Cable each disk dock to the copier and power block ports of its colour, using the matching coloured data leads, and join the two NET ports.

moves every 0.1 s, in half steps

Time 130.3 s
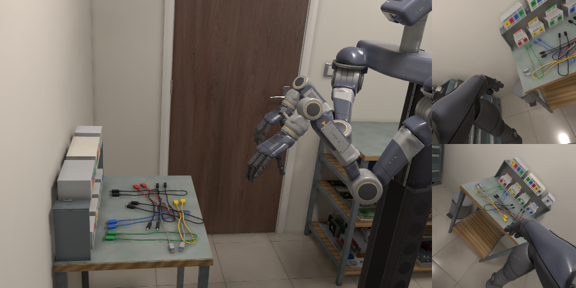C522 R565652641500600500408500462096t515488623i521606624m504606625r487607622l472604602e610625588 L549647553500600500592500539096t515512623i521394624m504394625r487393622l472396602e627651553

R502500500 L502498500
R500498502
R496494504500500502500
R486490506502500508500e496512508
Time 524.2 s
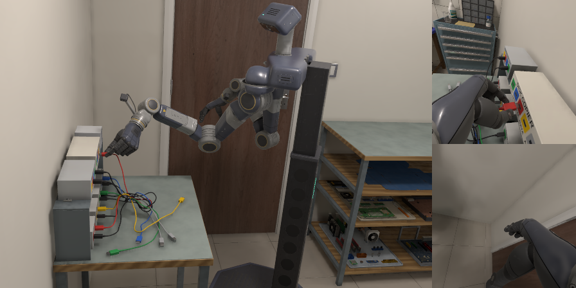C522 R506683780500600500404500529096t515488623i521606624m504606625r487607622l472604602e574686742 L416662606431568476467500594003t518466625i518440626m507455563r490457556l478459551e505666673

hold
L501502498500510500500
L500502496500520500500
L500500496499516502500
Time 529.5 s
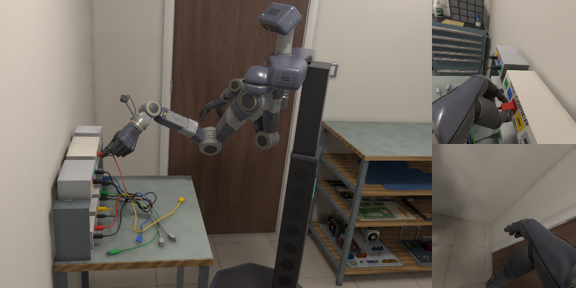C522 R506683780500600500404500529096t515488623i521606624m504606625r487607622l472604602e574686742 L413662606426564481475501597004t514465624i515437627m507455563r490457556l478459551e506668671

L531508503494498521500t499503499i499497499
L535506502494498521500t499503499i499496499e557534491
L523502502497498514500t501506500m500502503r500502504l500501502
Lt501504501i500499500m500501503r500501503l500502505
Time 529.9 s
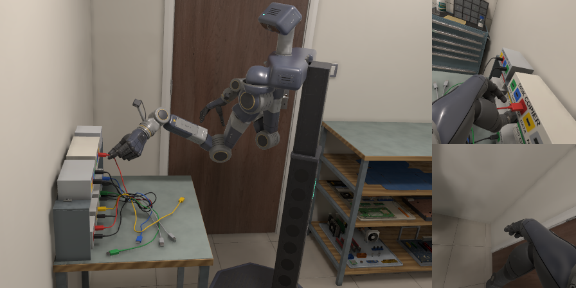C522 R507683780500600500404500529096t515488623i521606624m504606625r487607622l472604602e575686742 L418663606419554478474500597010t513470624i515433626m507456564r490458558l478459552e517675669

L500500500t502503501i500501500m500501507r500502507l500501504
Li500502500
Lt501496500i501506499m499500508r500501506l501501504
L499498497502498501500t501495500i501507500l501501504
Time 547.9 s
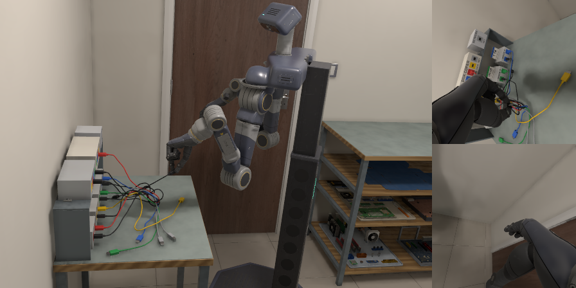C522 R506683780500600500404500529096t515488623i521606624m504606625r487607622l472604602e575686742 L476669599482594471585500448000t515461624i520441625m506455563r490457556l478458551e533684625

hold
Lt508479491i499523490
hold
hold
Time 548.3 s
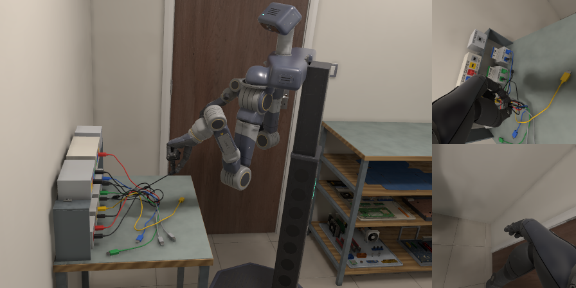C522 R506683780500600500404500529096t515488623i521606624m504606625r487607622l472604602e575686742 L476669599482594471585500448000t516461624i525442625m506455563r490457556l478458551e533684625

Li495523489
hold
hold
Lt510479491i500522491
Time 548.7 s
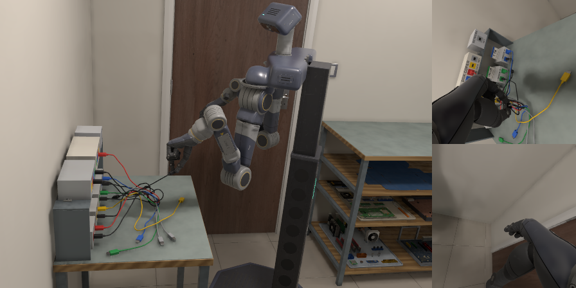C522 R506683780500600500404500529096t515488623i521606624m504606625r487607622l472604602e575686742 L476669599482594471585500448000t514461624i519441625m506455563r490457556l478458551e533684625

hold
L499506508
L488534534502494501500i498523490
L478562560502488501500
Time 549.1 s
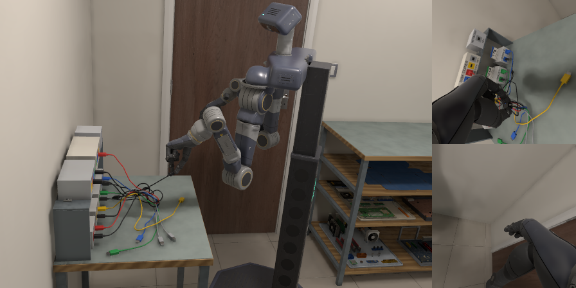C522 R506683780500600500404500529096t515488623i521606624m504606625r487607622l472604602e575686742 L476671600483594471586500449000t516461624i523441626m506455563r490457556l478458551e536685629

L473572569502486501500
L473572567502486501500t504479491i502522491
L473570562502486501500
L472566560502488501500t499478491
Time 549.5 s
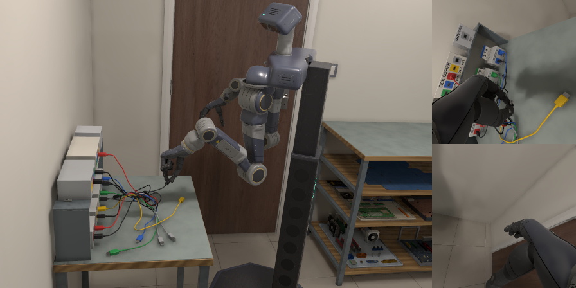C522 R506683780500600500404500529096t515488623i521606624m504606625r487607622l472604602e574686742 L470686614486595471591500458000t522462624i520441626m506455563r490457556l478458551e551686644

L470562557502488501500t499479491i498523490
L468558557502486501500
L467552554502486501500
L467546550502488501500i504522491
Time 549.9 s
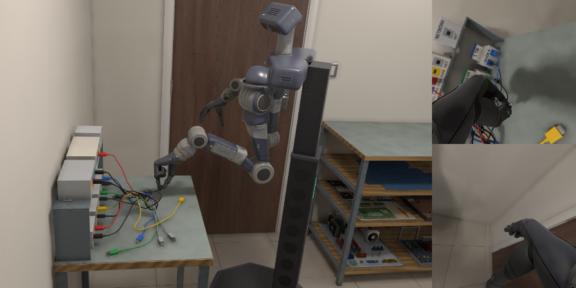C522 R506683780500600500404500529096t515488623i521606624m504606625r487607622l472604602e574686742 L463699626490595470594500467000t516461624i515440626m506455563r490457556l478458551e558685646

L470542547502488501500
L472538541502488501500
L476530536504488500500t502479491i504523490
L483522530504488500500
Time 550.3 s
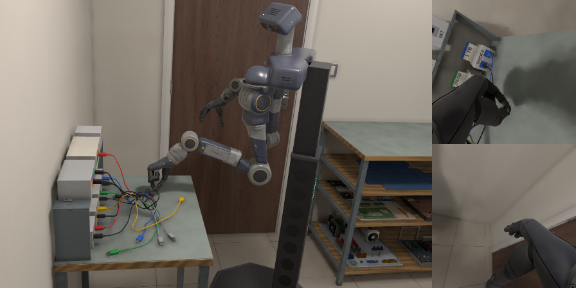C522 R506683780500600500404500529096t515488623i521606624m504606625r487607622l472604602e574686742 L455709635494595471597500478000t518456622i518446624m506455563r490457556l478458551e555685643

L493510514
L500502504i496515493
L502500501t500505504i491496503m500501511r500503510l501503508
hold
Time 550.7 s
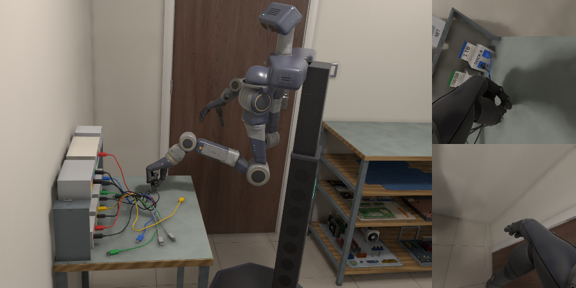C522 R506683780500600500404500529096t515488623i521606624m504606625r487607622l472604602e575686742 L454710637495596471598500481000t513448618i523454621m506455563r490457556l478458551e555686643

Lt503520505i495487503
L502494501t506520503i498484501m500500502r500500502
L502492501500498500500i498485501m500500501r500500501
L500490500504492500500i498492500
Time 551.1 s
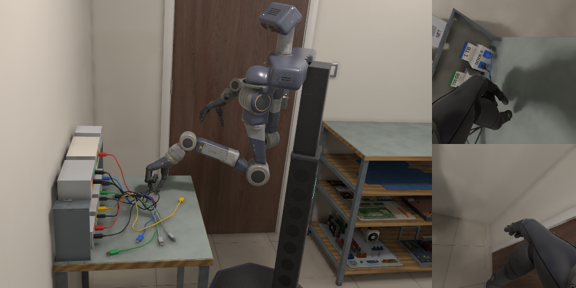C522 R506683780500600500404500529096t515488623i521606624m504606625r487607622l472604602e575686742 L454709637495596471598500481007t515469625i517437625m506457573r490460566l479461559e554686642

L500488500509484499500
L500486500513476499500
L501486498517470500500
L501484498517468500500
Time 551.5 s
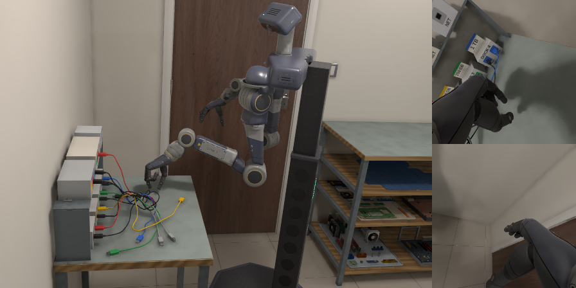C522 R506683780500600500404500529096t515488623i521606624m504606625r487607622l472604602e574686742 L454707637499598480600500499010t515471625i515435625m506457574r490460566l479461559e551686641

L500484500517468500500
L498482499518468502500
L499480497518468504500
L500480496516468504500
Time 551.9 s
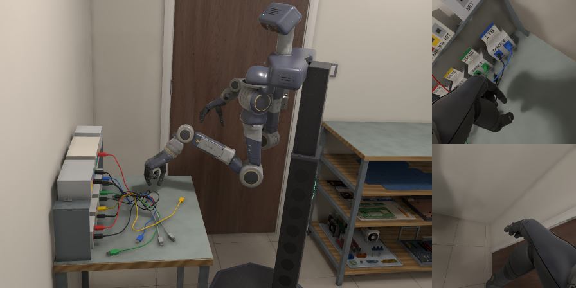C522 R506683780500600500404500529096t515488623i521606624m504606625r487607622l472604602e574686742 L453703638501600494597500523010t515471625i515435625m506457574r490460566l479461559e548686639

L500480496516468504500
L497480497517468506500
L493478495516470508500
L490480492516470510500
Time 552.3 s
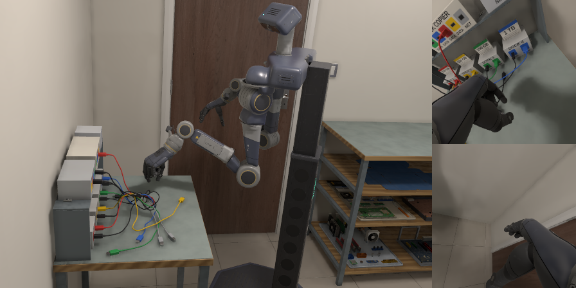C522 R506683780500600500404500529096t515488623i521606624m504606625r487607622l472604602e575686742 L452699637497600506589500546010t515471625i515435625m506457574r490460566l479461559e545686638

L489482490514468509500
L486486486514468509500
L483492483513468511500
L483496483513468511500
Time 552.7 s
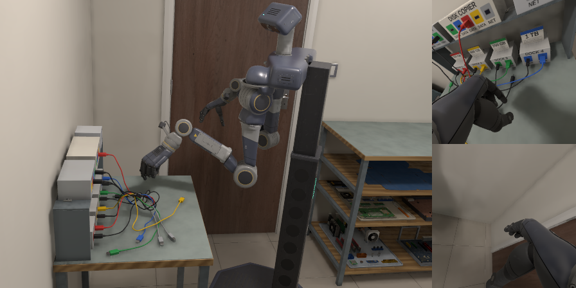C522 R506683780500600500404500529096t515488623i521606624m504606625r487607622l472604602e575686742 L448696635486598515574500567010t515471625i515435625m506457574r490460566l479461559e542686637

L485498484512468513500
L485500484512468513500
L487502484510470514500
L488504487509470516500
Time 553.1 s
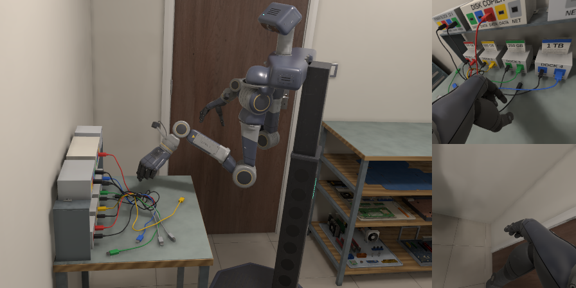C522 R506683780500600500404500529096t515488623i521606624m504606625r487607622l472604602e575686742 L444696632472594519556500583010t515471625i515435625m506456574r490460566l479461559e542686637

L490508488509468516500
L492508488507468515500
L493510491507468515500
L493510491506468517500
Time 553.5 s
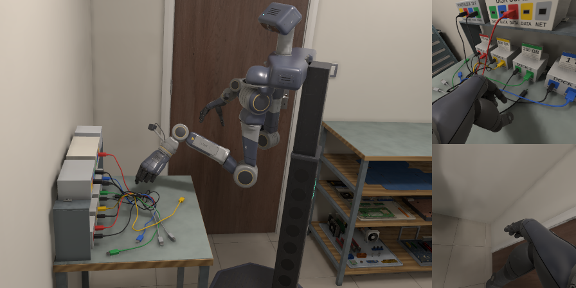C522 R506683780500600500404500529096t515488623i521606624m504606625r487607622l472604602e575686742 L440698629457589516534500594010t515471625i515435625m506456574r490460566l479461559e543686637

L495510492505468517500
L496510494505468517500
L497510497502468518500
L496510499500468517500
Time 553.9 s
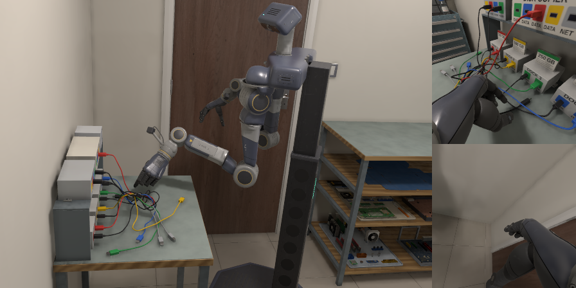C522 R506683780500600500404500529096t515488623i521606624m504606625r487607622l472604602e575686742 L438700627443582506510500600010t515471625i515435625m506456574r490460566l479461559e543686637

L499508497500468517500
L499508497500470517500
L498508499501474515500
L499506497501484509500
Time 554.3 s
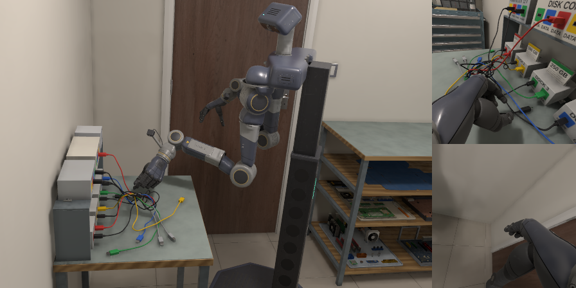C522 R506683780500600500404500529096t515488623i521606624m504606625r487607622l472604602e575686742 L437702627433574491487500599010t515471625i515435625m506456574r490460566l479461559e540686637

L500504496
hold
L501498498500500500500
hold
L502500501
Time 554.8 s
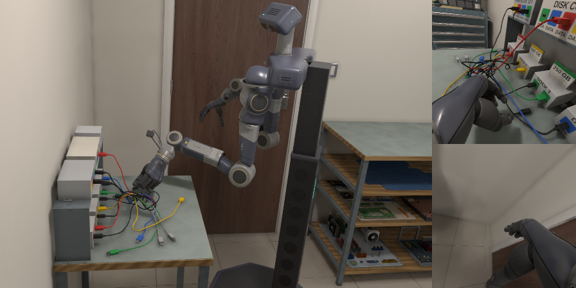C522 R506683780500600500404500529096t515488623i521606624m504606625r487607622l472604602e575686742 L437702626433573490484500599010t515471625i515435625m506456574r490460566l479461559e539686637

L500502500
L494512500e493500491
L486522497500502500500
L482526496501504498500
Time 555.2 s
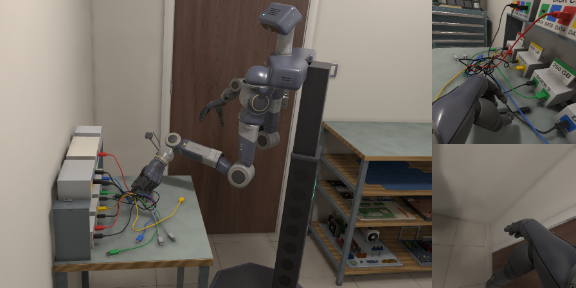C522 R507683780500600500404500529096t515488623i521606624m504606625r487607622l472604602e574686742 L436704626433573490485500599010t515471625i515435625m506456574r490460566l479461559e538686636

L482526498501504498500
L482522498501504498500
L478518496501504498500
L474516495499504497500
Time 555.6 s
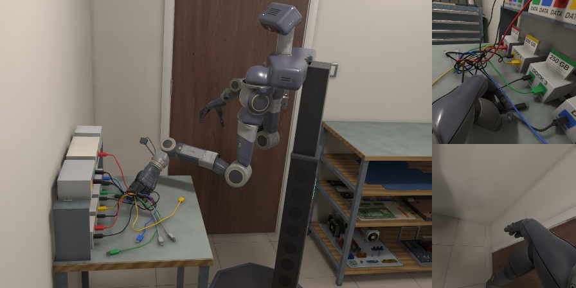C522 R506683780500600500404500529096t515488623i521606624m504606625r487607622l472604602e574686742 L430710625434574492488500599010t515471625i515435625m506456574r490460566l479461559e535686635

L472512494
L476508495500502500500
L482506498
L492504499501502498500
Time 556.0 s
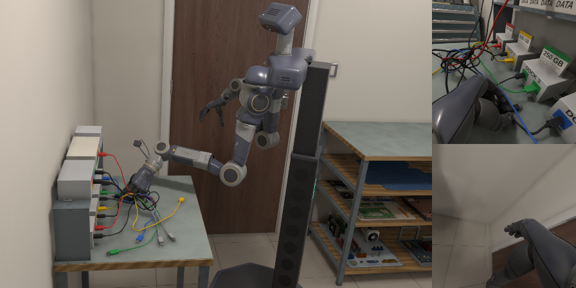C522 R506683780500600500404500529096t515488623i521606624m504606625r487607622l472604602e574686742 L424713624434575493490500599010t514471624i515435625m506456574r490460566l479461559e530685634

hold
L499502497500500500500
hold
L500500500t501501500
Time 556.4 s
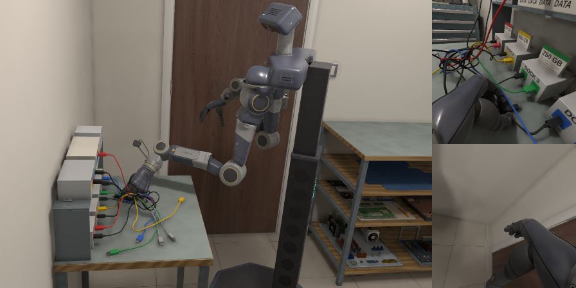C522 R507683780500600500404500529096t515488623i521606624m504606625r487607622l472604602e574686742 L424713624434575494491500600010t514471624i515435625m506456574r490460566l479461559e530685634

L500496500501500496500
L497490501501500492500
L492490504500500489500
L490498503502502490500
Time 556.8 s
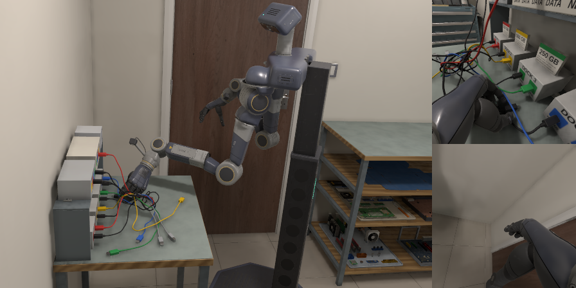C522 R506683780500600500404500529096t515488623i521606624m504606625r487607622l472604602e574686742 L423712625439579494491500600011t515471624i515435625m506456574r490460566l479461559e527684633

L494504500
L498506499
hold
L502500501
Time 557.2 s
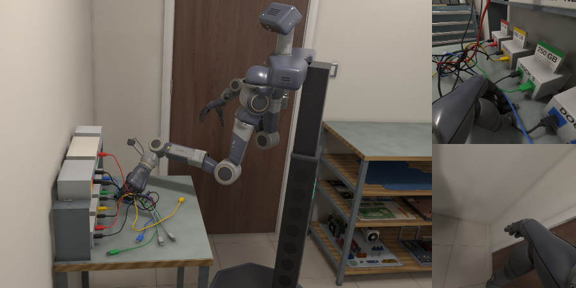C522 R507683780500600500404500529096t515488623i521606624m504606625r487607622l472604602e574686742 L422713625440580495491499600011t515472624i515435625m506456574r490460566l479461559e525683633

hold
hold
L504502501498494506500
L505502504498490512500
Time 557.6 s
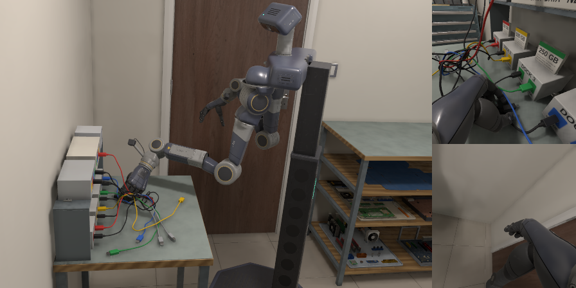C522 R506683780500600500404500529096t515488623i521606624m504606625r487607622l472604602e574686742 L422713625438578493488500599010t516471624i515435625m506456574r490460566l479461559e525683633

hold
Lt499501500
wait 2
Lt499497500i500504500
hold
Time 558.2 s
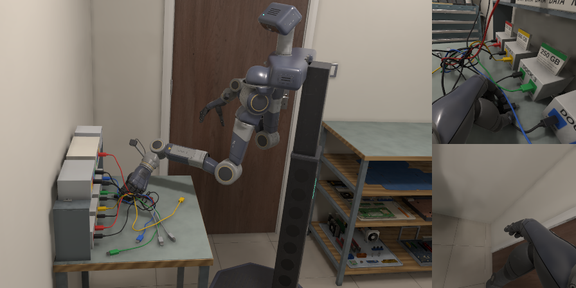C522 R506683780500600500404500529096t515488623i521606624m504606625r487607622l472604602e574686742 L422713626436577492487500599009t516470624i515436625m506457574r490460566l479461559e526684634

Lt499496500
L501500498499498502500t499496500i500505500
Lt499496500
L503500499500500500500t499496500i500504500
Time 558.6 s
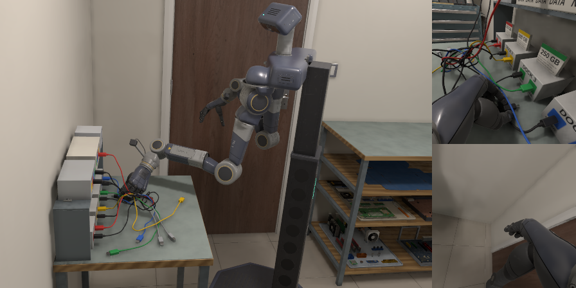C522 R507683780500600500404500529096t515488623i521606624m504606625r487607622l472604602e574686742 L422713626436576491486500599003t516467625i516441626m506457574r490460566l479461559e525684634

Lt500495500i501505500
Lt499496500i500501500
Lt500494498i501506498r500500499
Lt500488496i502511496m500500497r500500497l500499498
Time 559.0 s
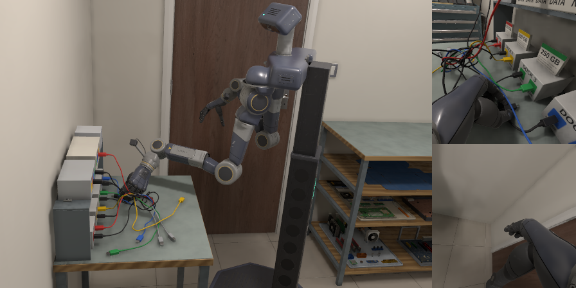C522 R507683780500600500404500529096t515488623i521606624m504606625r487607622l472604602e574686742 L422713626436576492487500599001t516466625i516443626m506457574r490460566l479461559e526684634

Ll501500497
L501500498t499490497i501509497m500500497r500500497l501500497
Lt499491498i501508498m500500497r500500497l501499498
Li501509498m500500497r500500497l500500498
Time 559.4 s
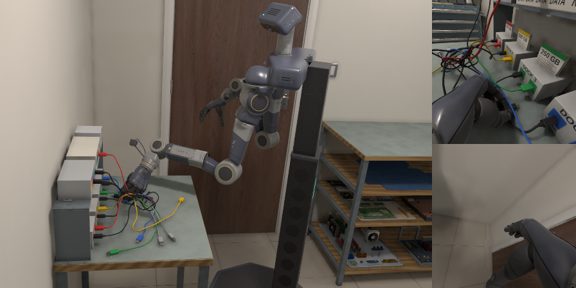C522 R507683780500600500404500529096t515488623i521606624m504606625r487607622l472604602e574686742 L422713626436576491487500599001t516466625i516443626m507456570r490460562l479460556e526684634

Lt500489497i502510497m500500497r500500497l500500498
Lm500500497r500500497l500500498
Lt500488496i502511496m500500497l500499498
Lt500482494i502516494m500500497r500499498
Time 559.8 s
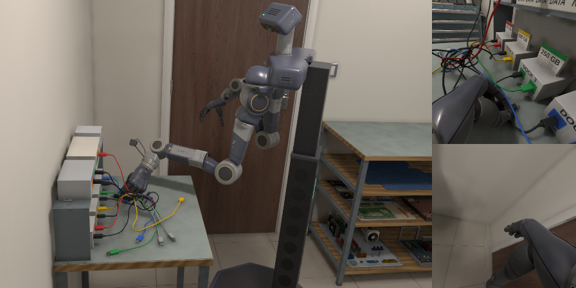C522 R507683780500600500404500529096t515488623i521606624m504606625r487607622l472604602e574686742 L422713626436576491487500599001t516466625i516444626m507456566r490460559l479460553e526684634

Lt502475490i504523490l500499499
Lt502474490i505524489m500499498l500499499
Lm500499498r500499499l500499499
Ll500499499
hold
Lm500500499r500499499
L506498500
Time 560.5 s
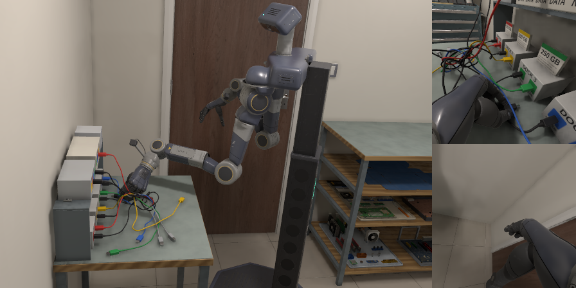C522 R507683780500600500404500529096t515488623i521606624m504606625r487607622l472604602e574686742 L422713626436576491487500599000t516465625i516444626m507455563r490459557l478458552e526684634

L518496502
L534494506t501482493i503517493r499499499l500500499
L550492510t500487496i502512496
L563492515
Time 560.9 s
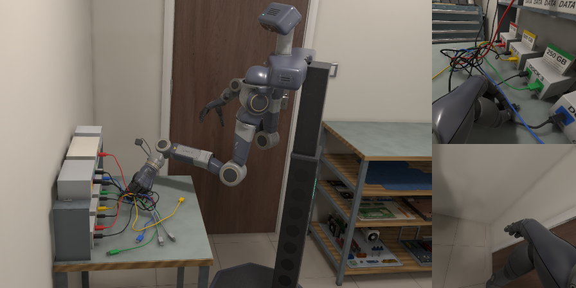C522 R506683780500600500404500529096t515488623i521606624m504606625r487607622l472604602e574686742 L429712627436576492487500599001t516465625i516444626m507455563r490457556l478458551e532685635

L574492519i502512496
L577482518
L572462514
L560444505
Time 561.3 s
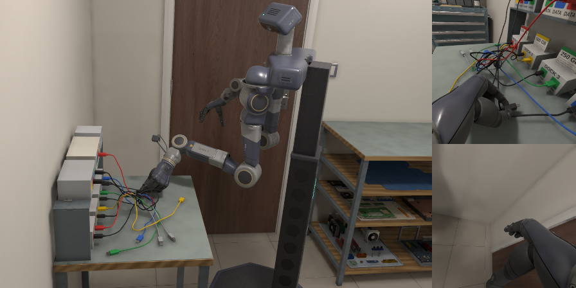C522 R507683780500600500404500529096t515488623i521606624m504606625r487607622l472604602e574686742 L445707631436576492487500599001t516465625i516443626m507455563r489457556l478458551e547686638

L545432499t500486495i502514495
L536424496t501483495i503516494
L532422493t501481494i503518493
L527422484t502479493i504520492
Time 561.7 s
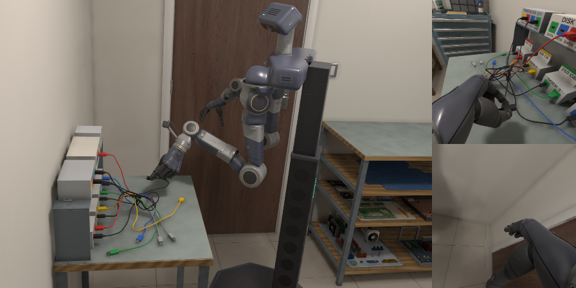C522 R506683780500600500404500529096t515488623i521606624m504606625r487607622l472604602e574686742 L454691630436576492487500599000t515464625i516443626m507455563r489457556l478458551e550686639

L523424472t502477491i504523490
L517430459500498500500t503476490i503525489
L509436448t506477490i498525488
L503438439t509484494i500518492
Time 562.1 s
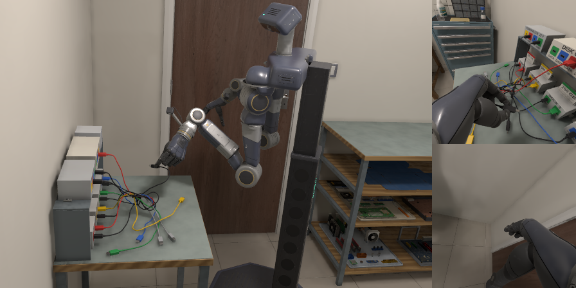C522 R507683780500600500404500529096t515488623i521606624m504606625r487607622l472604602e574686742 L457677623436576491486500599000t510463624i518444626m507455563r489457556l478458551e545686638

L502440437t510489497i501512496
L502442437
L502442437t505487496e446492472
L498448435
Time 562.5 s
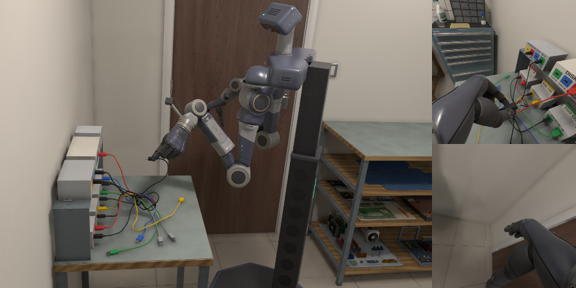C522 R506683780500600500404500529096t515488623i521606624m504606625r487607622l472604602e574686742 L458662608436577491486500599001t518465625i516443626m507455563r489457556l478458551e534685634

L490458428t500487496
L483474424
L475488423
L471496423t500485495i502516494
